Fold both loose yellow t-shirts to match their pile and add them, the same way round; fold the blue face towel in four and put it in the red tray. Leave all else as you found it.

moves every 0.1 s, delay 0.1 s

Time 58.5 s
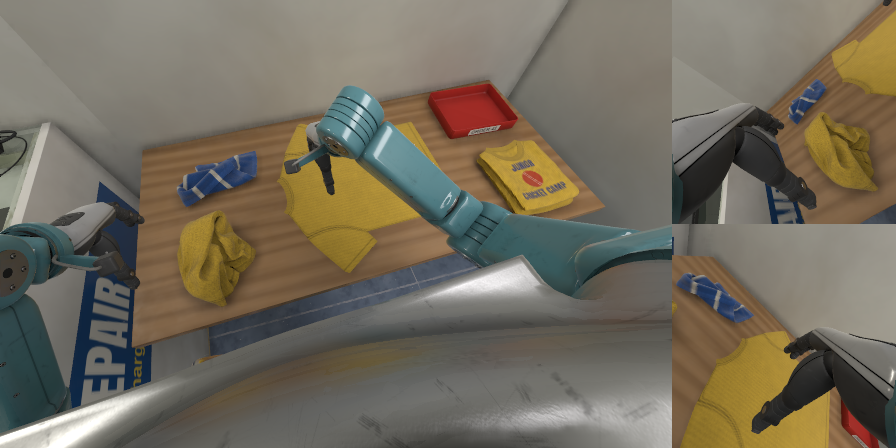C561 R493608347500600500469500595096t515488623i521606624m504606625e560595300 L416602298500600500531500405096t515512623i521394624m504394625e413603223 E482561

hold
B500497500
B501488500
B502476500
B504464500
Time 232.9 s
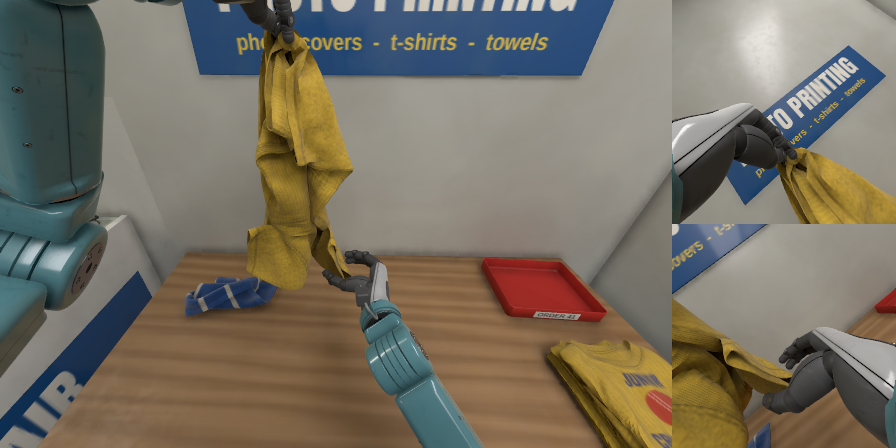C533 R502589355427517566567500574049t515515624i521579625m504579625e559613253 L486492348526564572478577440000t506451621i520459621m504436626e426540304 E500533

Rt500504500i500495500m500495500
Rt500504500i500495500m500495500
Ri500495500m500495500
Rt500504500i500495500m500495500
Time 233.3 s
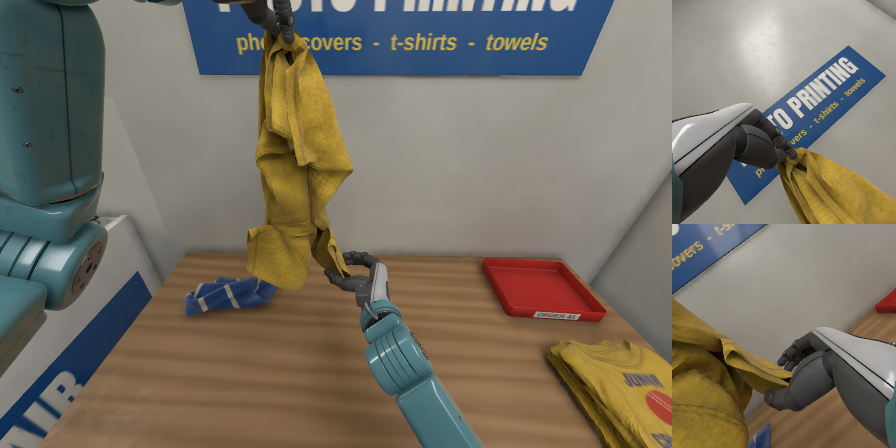C533 R502589355427517566567500574038t515519624i521572625m505573625e559613253 L486492348526564572478577440000t506451621i520459621m504436626e426540304 E500533

Ri500495500m500495500
Rt500504500i500495500m500495500
Rt500504500i500495500m500495500
Rt500504500i500495500m500495500
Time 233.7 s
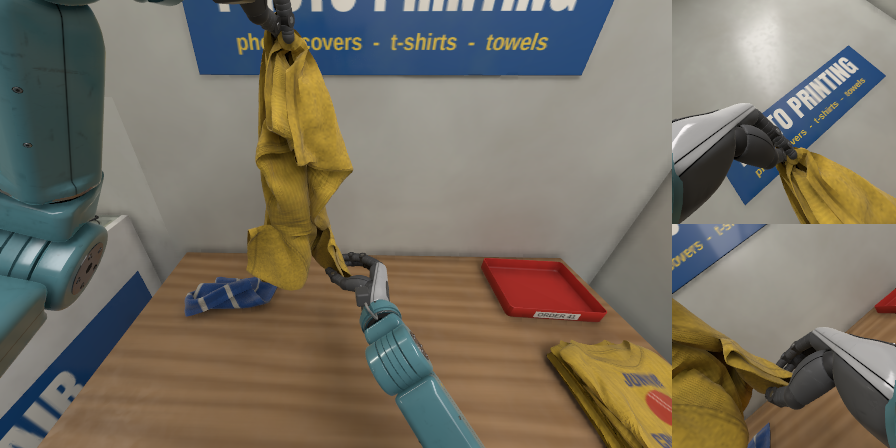C533 R502589355427517566567500574028t515523624i521566625m505566625e559613253 L486492348526564572478577440000t506451621i520459621m504436626e426540304 E500533

Rt500504500i500495500m500495500
Rt500504500i500495500m500495500
Rt500504500i500495500m500495500
Rt500504500i500495500m499495500
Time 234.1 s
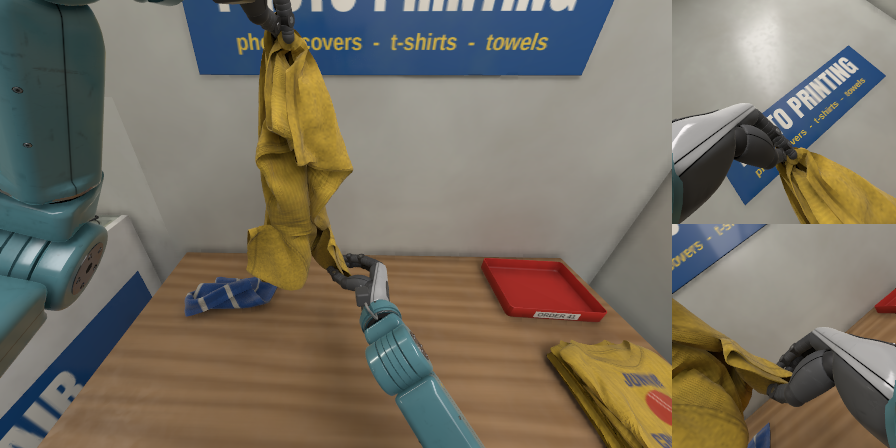C533 R502589355427517566567500574017t516528624i521560625m505560625e559613253 L486492348526564572478577440000t506451621i520459621m504436626e426540304 E500533

Rt500504500i500495500m499495500
Rt499505500i500495500m500495500
Rt499505500i500494500m500495500
Rt500505500i500494500m500495500
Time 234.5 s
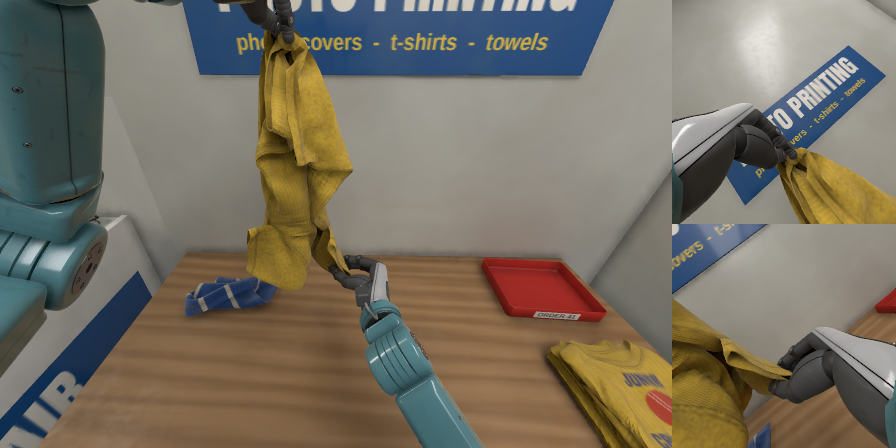C533 R502589355427517566567500574006t515533624i521554626m504554626e559613253 L486492348526564572478577440000t506451621i520459621m504436626e426540304 E500533

Rt500505500i500494499m500495500
Rt500505500i500494499m500494500
Rt500505500
Rt500507500
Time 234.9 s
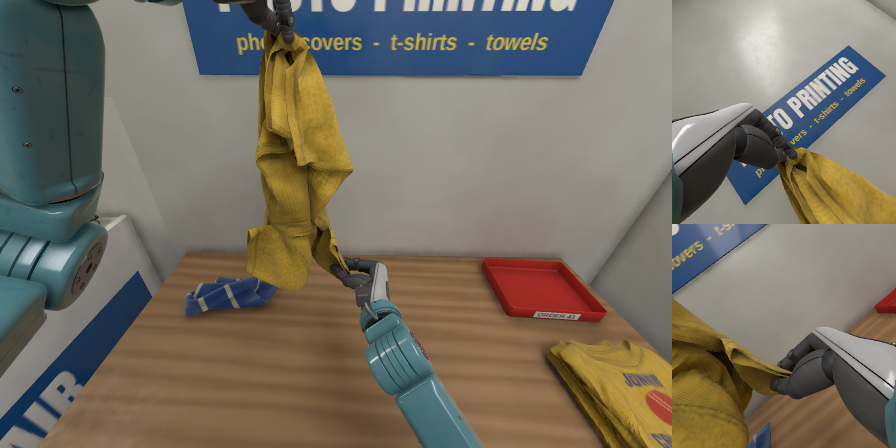C533 R502589355427517566567500574000t515535625i521549625m504549627e559613253 L486492348526564572478577440000t506451621i520459621m504436626e426540304 E500533

Rt501513496i499492497m501494497
Rt503527489i497483492m501491495
Rt505539480i496475487m502487492
Rt505539479i496475486
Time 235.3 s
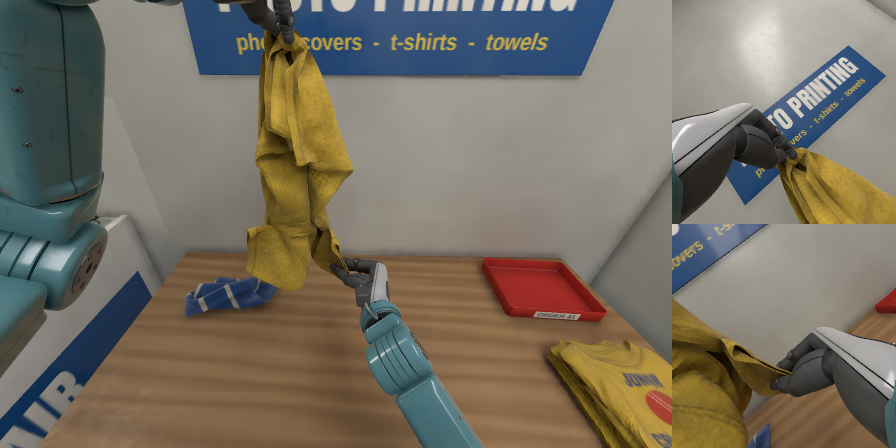C533 R502589355427517566567500574000t515537625i522549625m503546625e559613253 L486492348526564572478577440000t506451621i520459621m504436626e426540304 E500533

Rt505539480m502489493
Ri496475486
hold
hold
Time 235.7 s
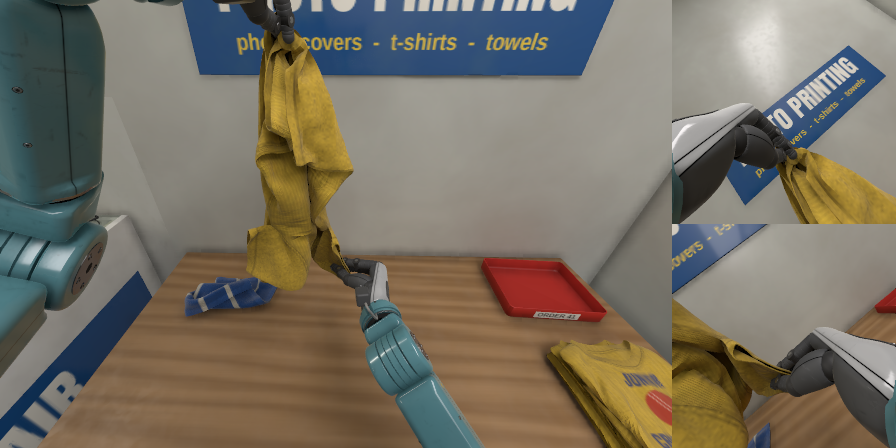C533 R502589355427517566567500574000t515538625i522549625m504546625e559613253 L486492348526564572478577440000t506451621i520459621m504436626e426540304 E500533

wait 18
R506492500501499498500e516496509 L494506500499500500500
R513483501501497496500 L488512500498500501500
R517477501500495495500 L485516501497500501500
R517475500500494495500 L484517500497500501500
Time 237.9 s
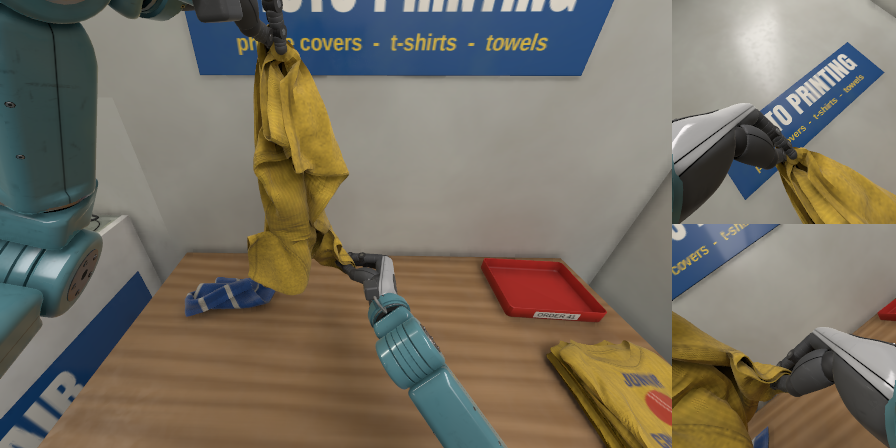C533 R507584356425520563564497577000t515538625i522549625m504546625e568611258 L482497348526566570477575438000t506451621i520459621m504436626e422543303 E500533

R518473500500494495500 L483519500497500501500
R519471500500494494500e533482522 L482520500496500502500
R519468501501493494500e535478523 L482521501496500502500
R519466501501493493500 L483522501496500502500
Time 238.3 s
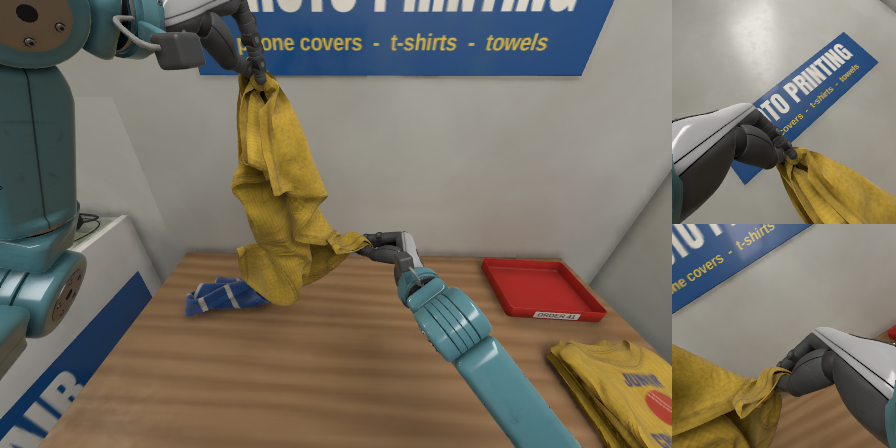C533 R515572355422526556556492582000t515538625i522549625m504546625e581604267 L474505348524570567476571434000t506451621i520459621m504436626e416550301 E500533

R518465501500493493500 L484523500496500501500
R517464500500493493500 L485524500495500501500
R516463500502493493500 L487525500495500502500
R514461500503493493500e525468518 L489525501495500502500
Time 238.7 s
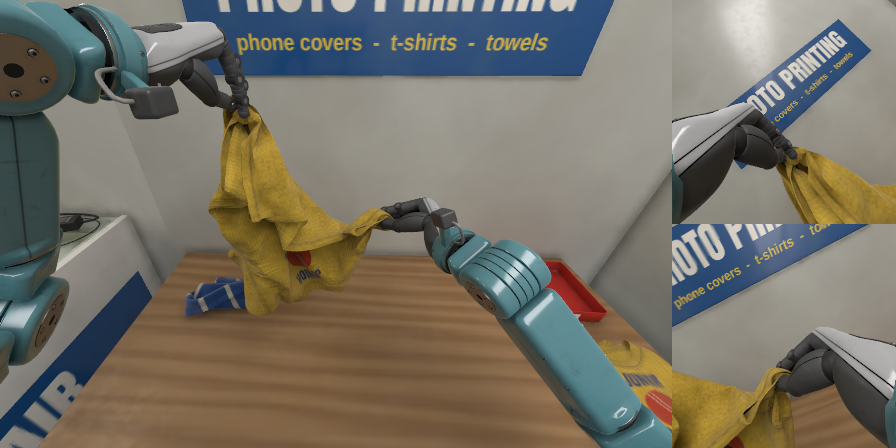C533 R522557355420534549546485587000t515538625i522549625m504546625e592592275 L468516348523575562474566430000t506451621i520459621m504436626e410557297 E500533

R513460500503493493500 L489525500496500502500
R513461499503493493500 L489525501495500502500
R512461499503493493500 L490524501495500502500
R512461499504494493500 L491524500496500502500
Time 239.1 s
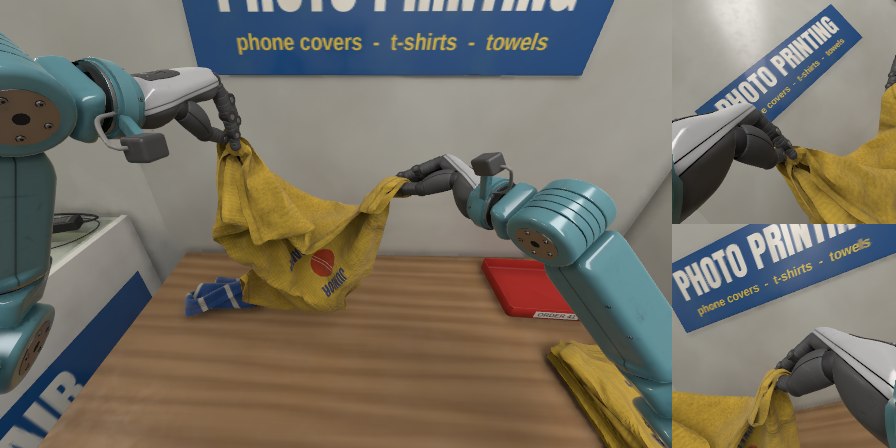C533 R527540355419541542535477591000t515538625i522549625m504546625e601578282 L463526348521579557473561425000t506451621i520460621m504436626e406563294 E500533

R511461499504494493500 L492524500496500502500
R510462498503494493500 L492524500495500501500
R508463498503494494500 L493522501495500501500
R507465499503495494500 L495521501496500502500
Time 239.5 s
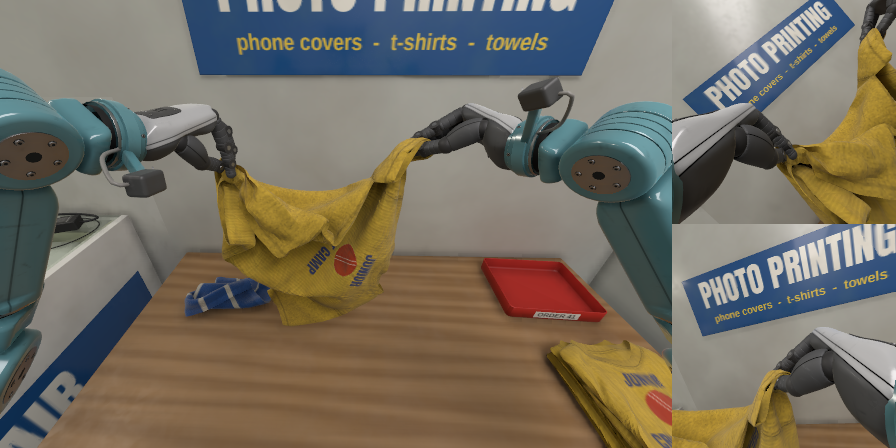C533 R531524354420547537525469592000t515538625i522549625m504546625e604566287 L460537348519583552472555422000t506451621i520460621m505436626e403569289 E500533

R506467499503495494500 L496520500497500502500
R505469498503495495500 L497519500497500501500
R503472498503496496500 L497517500497500501500
R502475499502497496500 L498515501497500501500
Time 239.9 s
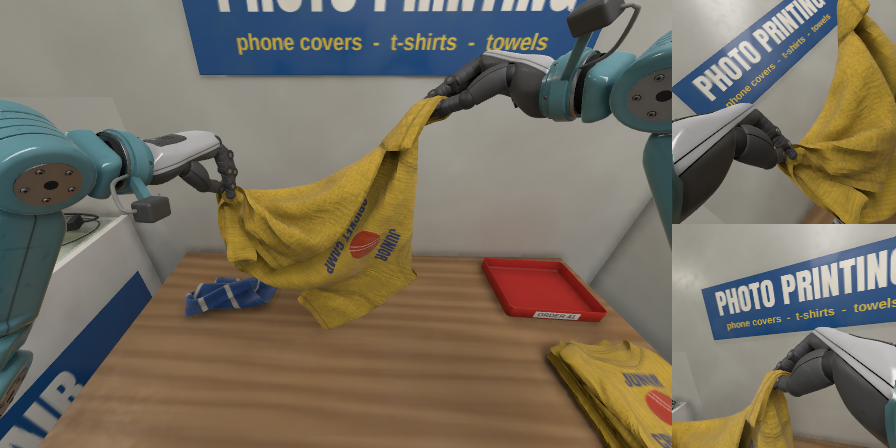C533 R533513353421551534516464592000t515538625i522549625m504546625e604557289 L458544348518586549471552420000t506451621i520460621m505436626e401572287 E500533

R501485499501498497500 L500509501
L500503500
hold
hold
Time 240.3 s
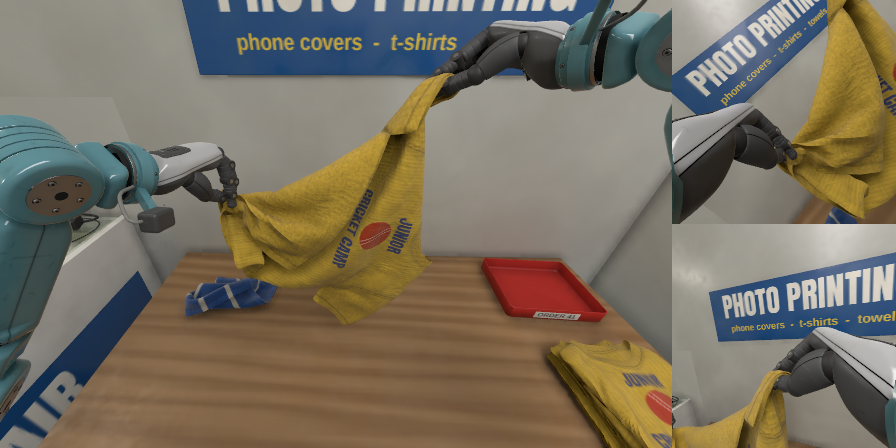C533 R534508353422553533513463592000t515538625i522549625m504546625e603552291 L458547348517587547470550419000t506451621i520460621m505436626e400574285 E500533

hold
R500497500 L508508499499501500500
R500494500501500499500 L516516498499502501500
R500492500501499498500 L521523497499503501500
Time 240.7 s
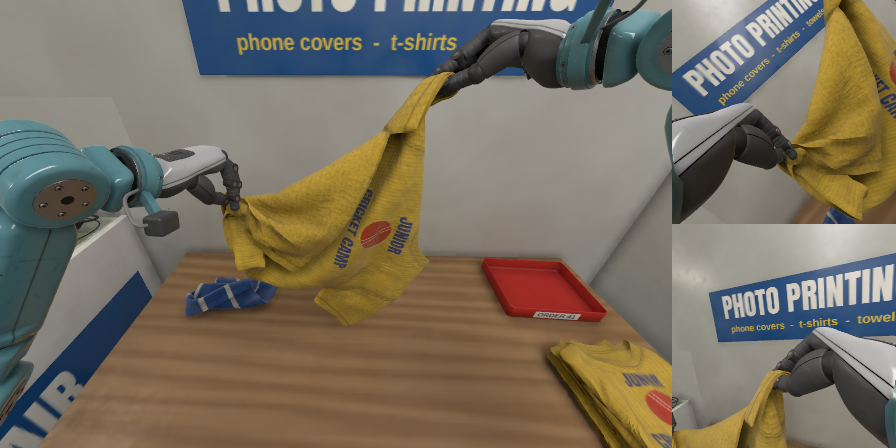C533 R534506353422554533513462592000t515538625i522549625m504546625e603551291 L461551348517587546469549419000t506451621i520460621m505436626e402575285 E500533

R500492500501499498500 L523525496498504501500
R500491500501500498500 L525528496498505501500
R500491500501500498500 L527529496498505501500
R500491500501500498500 L528530495498505501500
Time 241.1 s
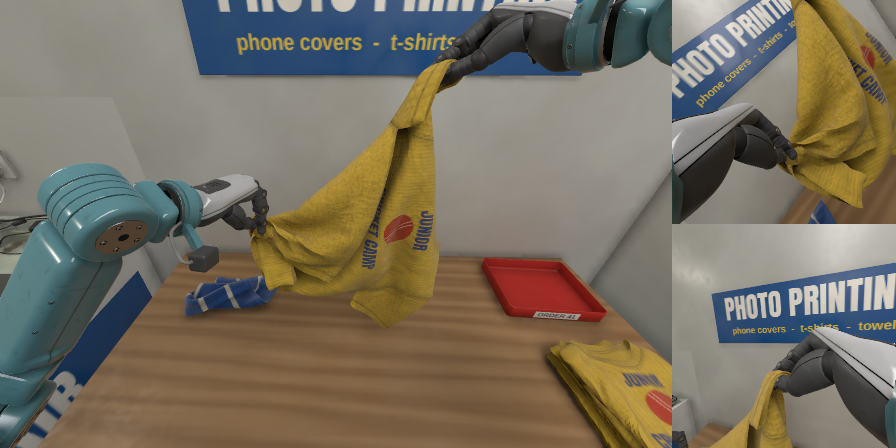C533 R534503353424556533511460591000t515538625i522549625m504546625e602548292 L472562346519589542463546420000t506451621i520460621m505436626e406582284 E500533

R500490500501499498500 L528530495498505500500
R500491500501499498500 L526529496498504500500
R500491500501500498500 L524527496498504501500
R500493500501500498500 L522523497498504501500
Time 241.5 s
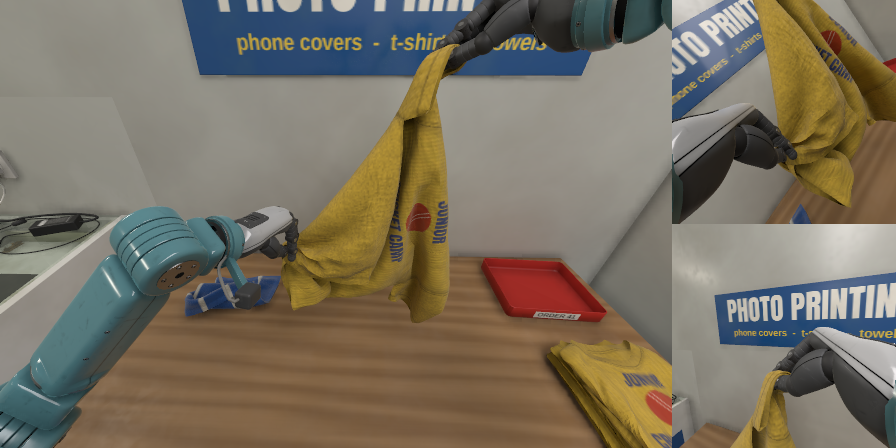C533 R534499353425557533509459591000t515538625i522549625m504546625e601544293 L483574344521590539457544421000t506451621i520460621m505436626e411588282 E500533

R500493500501500498500 L518519497498503501500
L511512498499502500500
hold
hold
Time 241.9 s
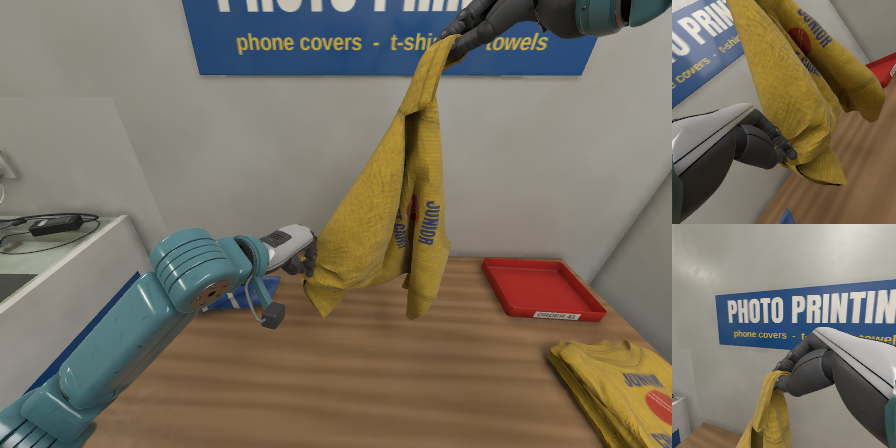C533 R534498353426558534508458590000t515538625i522549625m504546625e600543294 L488580343521591537455542422000t506451621i520460621m505436626e414590281 E500533

hold
Lt513473485i499511493m500514494
Lt511487494i500499499m500507497
Lt507516503i502475505m500492499
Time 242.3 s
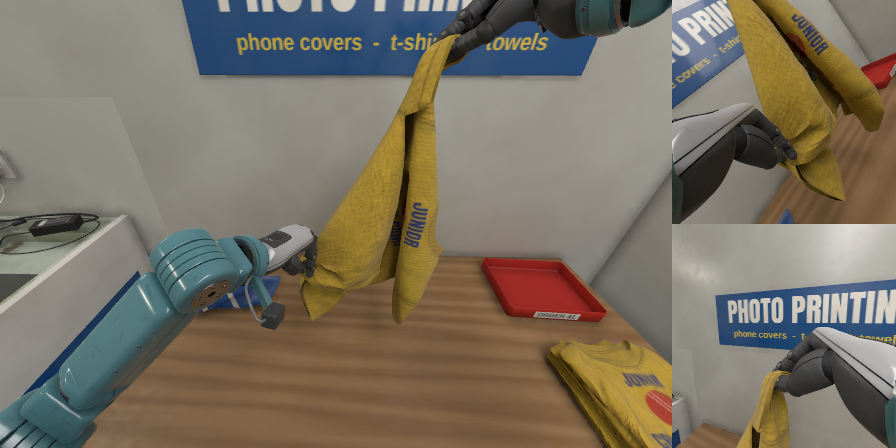C533 R534498353426558534508458590000t515538625i522549625m504546625e600543294 L488580343521591537455542422000t505451621i520460621m504436626e414590281 E500533

Lt511530504i501462506m500484500
Lt511541504i501458504m500482500
Lt507533501i499472499m500488500
Lt501515500i499485498
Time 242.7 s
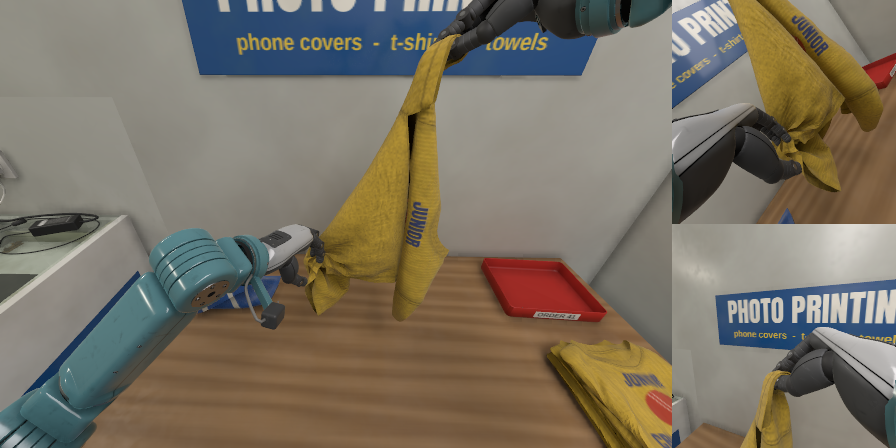C533 R534498353426558534508458590000t515538625i522549625m504546625e600543294 L488580343521591537455542422047t516482625i521422626m504418626e414590281 E500533

Lt499504500m500499500
Lt499499500
hold
Li501500500m500501500
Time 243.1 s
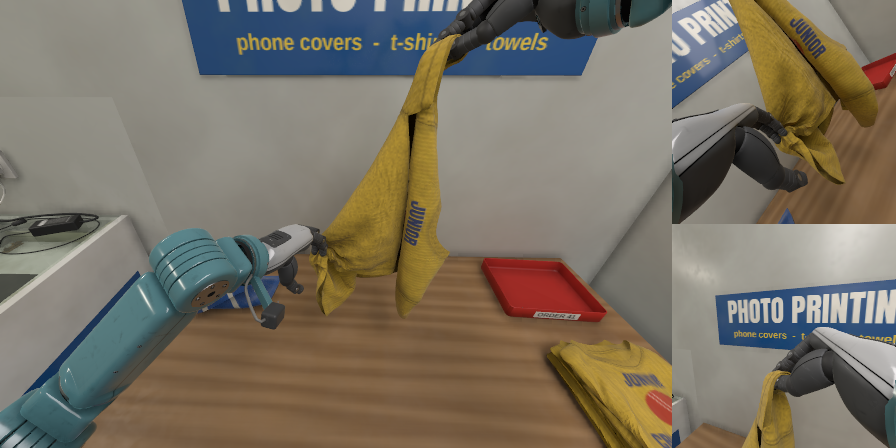C533 R534498353426558534508458590000t515538625i522549625m504546625e600543294 L488580343521591537455542422061t516490624i521412625m504415625e414590281 E500533

Li500501500
Li500502500m500502499
Li500503501
Li500503501m500501500
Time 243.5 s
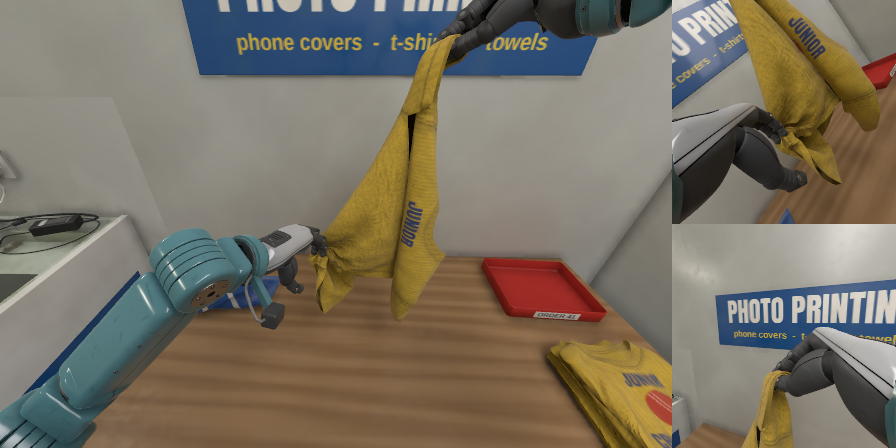C533 R534498353426558534508458590000t515538625i522549625m504546625e600543294 L488580343521591537455542422059t515490624i521414625m504417625e414590281 E500533

hold
Li500502500
hold
hold
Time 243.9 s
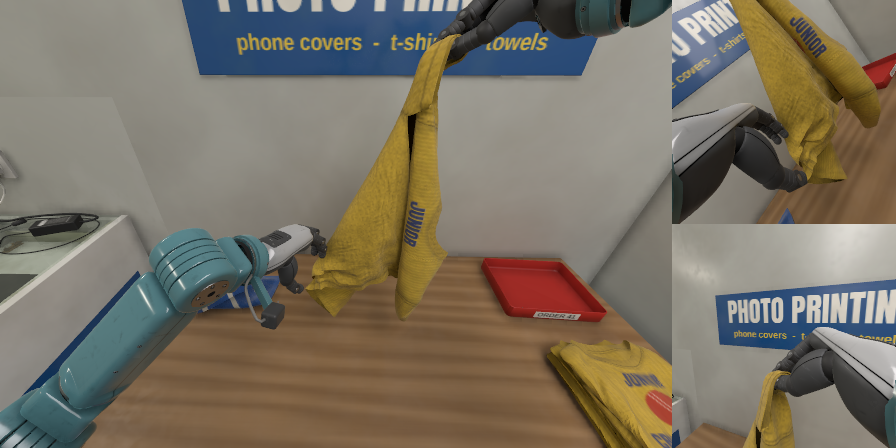C533 R534498353426558534508458590000t515538625i522549625m504546625e600543294 L488580343521591537455542422058t515490624i521417625m504417625e414590281 E500533

hold
hold
hold
hold
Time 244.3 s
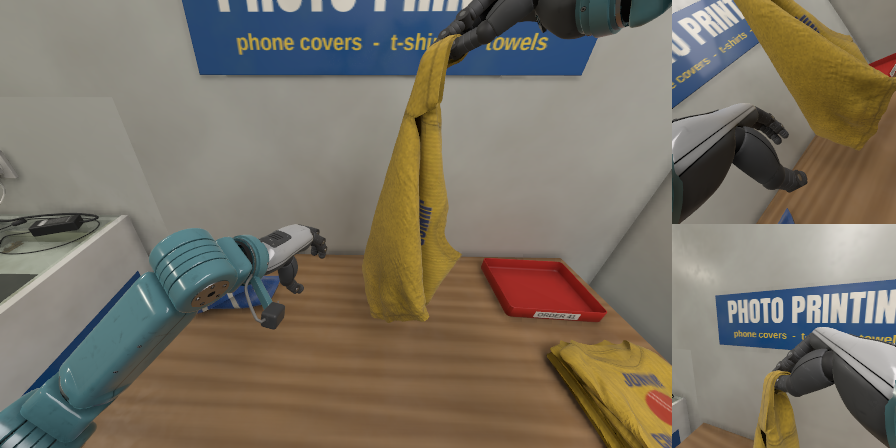C533 R534498353426558534508458590000t515538625i522549625m504546625e600543294 L488580343521591537455542422058t515490624i521417625m504417625e414590281 E500533

hold
hold
hold
hold
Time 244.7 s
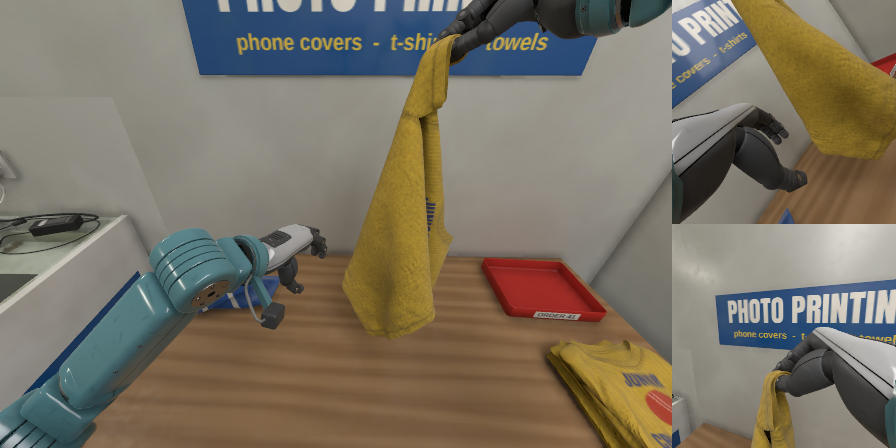C533 R534498353426558534508458590000t515538625i522549625m504546625e600543294 L488580343521591537455542422058t515490624i521417625m504417625e414590281 E500533

hold
hold
hold
hold
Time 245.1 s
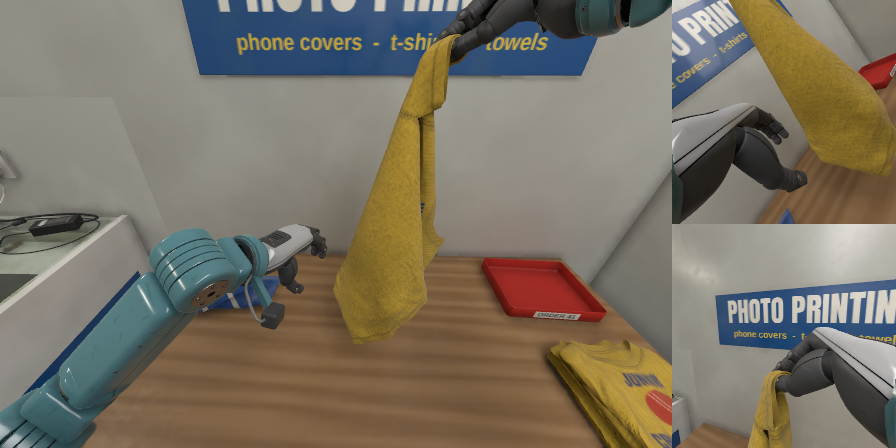C533 R534498353426558534508458590000t515538625i522549625m504546625e600543294 L488580343521591537455542422058t515490624i521417625m504417625e414590281 E500533

hold
L492498495
L484495490
L478494487
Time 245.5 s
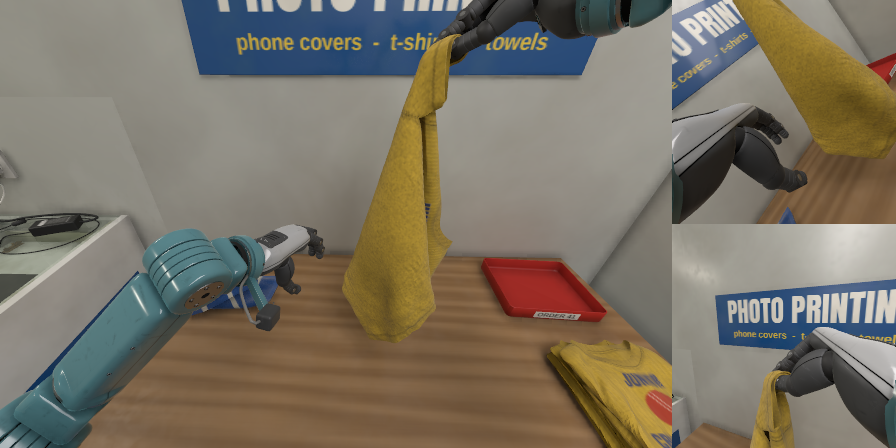C533 R534498353426558534508458590000t515538625i522549625m504546625e600543294 L485579341521591537455542422058t515490624i521417625m504417625e411590280 E500533

L475493485
L473492484
L473492484
L473492484
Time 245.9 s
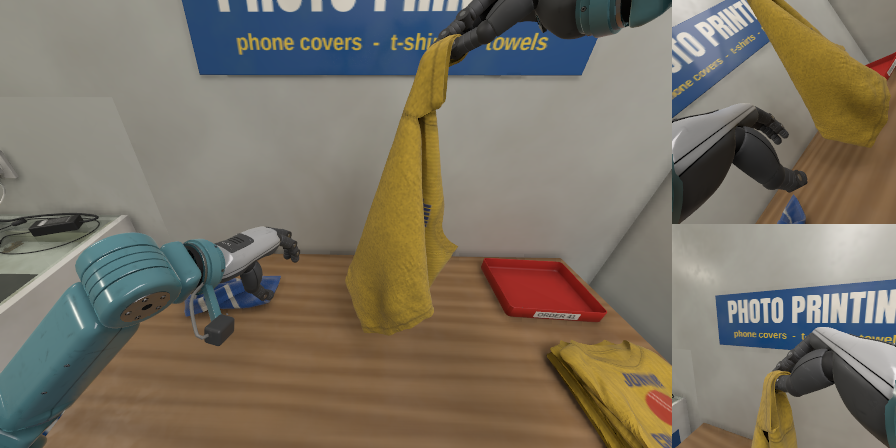C533 R534498353426558534508458590000t515538625i522549625m504546625e600543294 L474575335522590537455543422058t515490624i521417625m504417625e401588274 E500533

L474492484
L477493486
L481495489
L489497494
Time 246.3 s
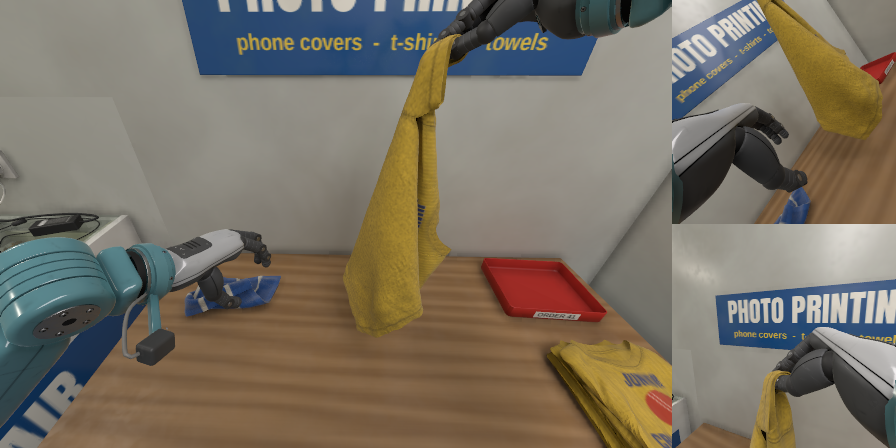C533 R534498353426558534508458590000t515538625i522549625m504546625e600543294 L465573329522590537455543422058t515490624i521417625m504417625e394586269 E500533

hold
hold
hold
hold
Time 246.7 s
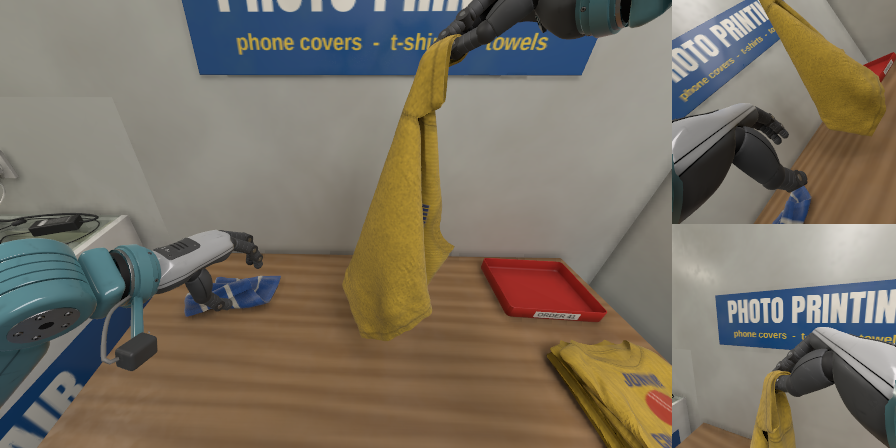C533 R534498353426558534508458590000t515538625i522549625m504546625e600543294 L463572328521591537455542422058t515490624i521417625m504417625e391585267 E500533

hold
hold
hold
hold
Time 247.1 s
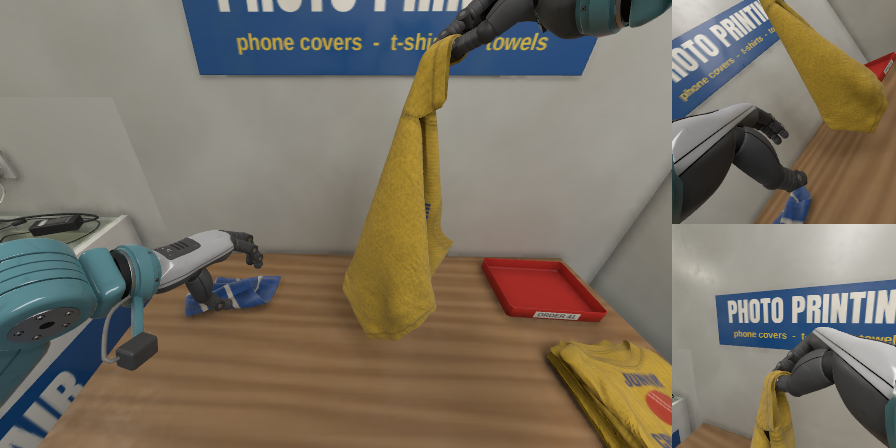C533 R534498353426558534508458590000t515538625i522549625m504546625e600543294 L463572328521591537455542422058t515490624i521417625m504417625e391585267 E500533

hold
hold
hold
hold
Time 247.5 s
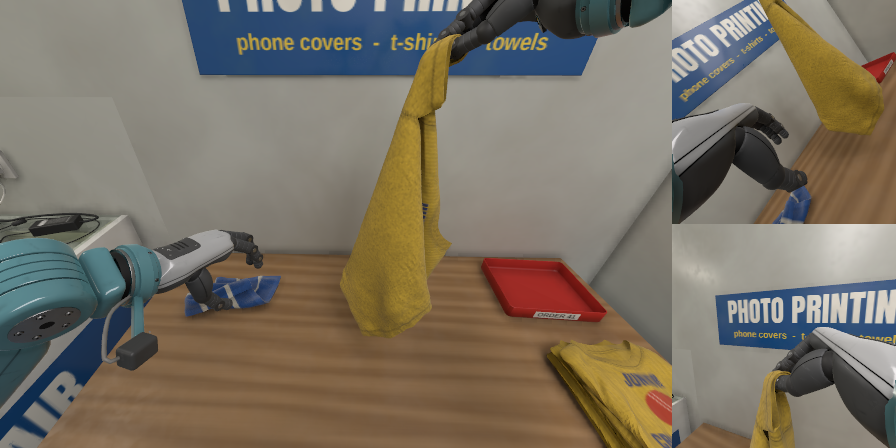C533 R534498353426558534508458590000t515538625i522549625m504546625e600543294 L463572328521591537455542422058t515490624i521417625m504417625e391585267 E500533

hold
hold
hold
hold
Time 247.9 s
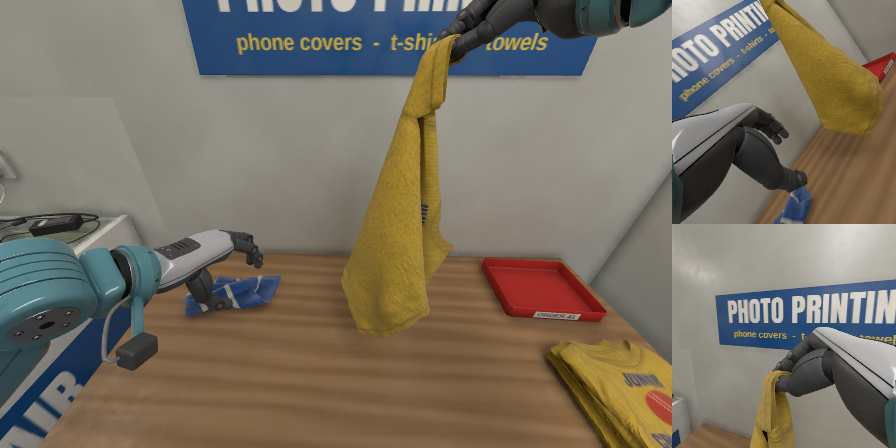C533 R534498353426558534508458590000t515538625i522549625m504546625e600543294 L463572328521591537455542422058t515490624i521417625m504417625e391585267 E500533

hold
hold
hold
hold
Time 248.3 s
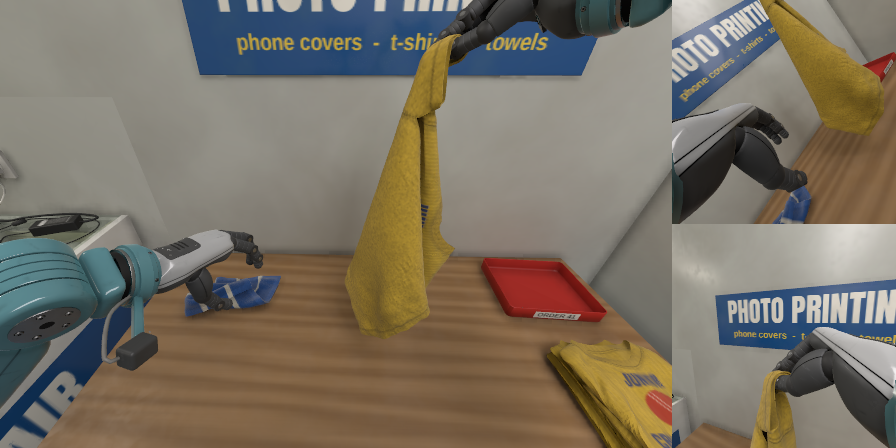C533 R534498353426558534508458590000t515538625i522549625m504546625e600543294 L463572328521591537455542422058t515490624i521417625m504417625e391585267 E500533

hold
hold
hold
hold
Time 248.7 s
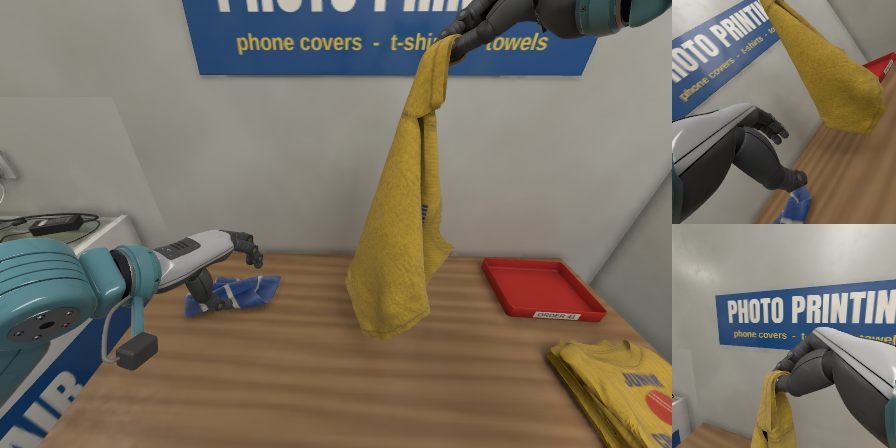C533 R534498353426558534508458590000t515538625i522549625m504546625e600543294 L463572328521591537455542422058t515490624i521417625m504417625e391585267 E500533

hold
hold
hold
hold
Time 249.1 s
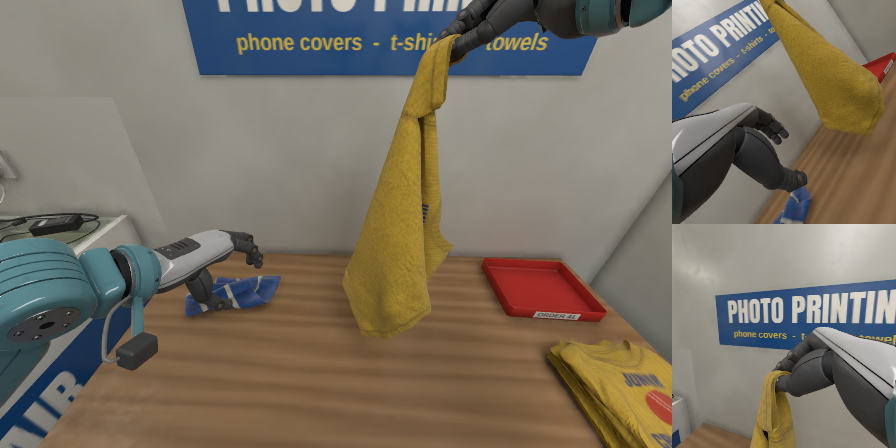C533 R534498353426558534508458590000t515538625i522549625m504546625e600543294 L463572328521591537455542422058t515490624i521417625m504417625e391585267 E500533

hold
hold
hold
hold
R499500501500503500500 L502503501499497498500
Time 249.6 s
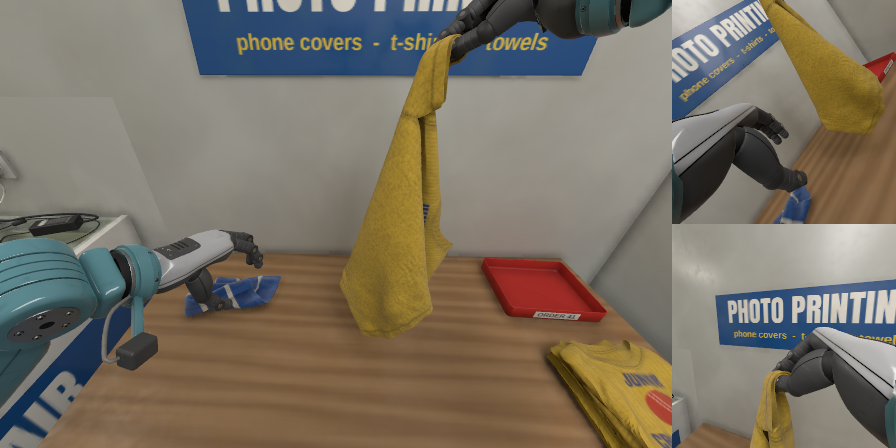C533 R534498353426558534508458590000t515538625i522549625m504546625e600543294 L463572328521591537455542422058t515490624i521417625m504417625e391585267 E500533

R499500502500506500500 L504506503497494496500
R499500502500508500500 L505508504496493494500
R499500502500508500500 L506508505496492494500
R498499503500509500500e500494500 L506508505496491493500
